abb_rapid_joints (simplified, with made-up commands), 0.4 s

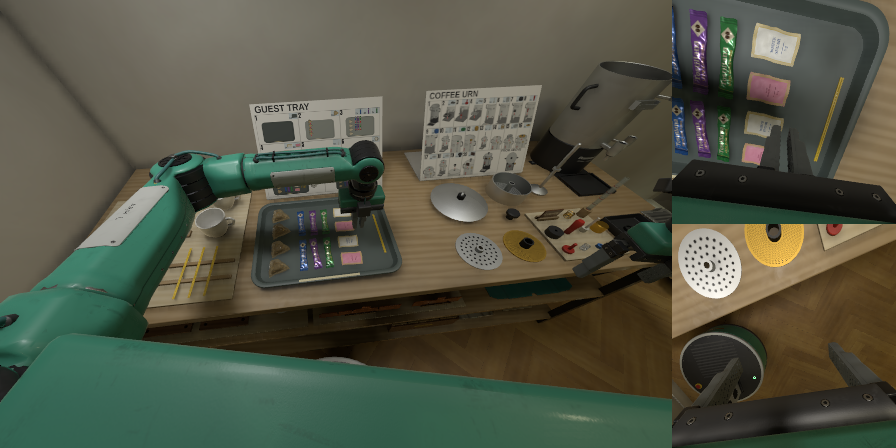R joints 72 98 -66 123 -84 94 -154, 379 -505 172, -1 0 -100, 0 -100 0, 110. L joints 79 16 -86 96 79 -92 92, 547 -18 64, 1 0 -100, 23 -97 0, 10. Torso joints 496. Base. Camera 130 5 562, 63 6 -77, 9 -100 0
T_ROB_R: MoveAbsJ [72.2,98.0,-66.0,123.4,-84.4,94.0,-153.9], v10, fine, tool0;
T_ROB_R: g_MoveTo 110.0;
T_ROB_L: MoveAbsJ [79.0,16.2,-85.6,95.8,79.1,-92.2,92.3], v10, fine, tool0;
T_ROB_L: g_MoveTo 9.5;
Set_torso [495.9];
Set_base [0.0,0.0,0.0];

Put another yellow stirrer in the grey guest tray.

T_ROB_R: MoveAbsJ [72.2,98.0,-66.0,123.4,-84.4,94.1,-153.9], v10, fine, tool0;
T_ROB_L: MoveAbsJ [78.0,30.6,-84.5,110.5,80.1,-93.0,92.4], v300, fine, tool0;
T_ROB_L: g_MoveTo 25.6;
Set_base [0.1,0.0,0.0];
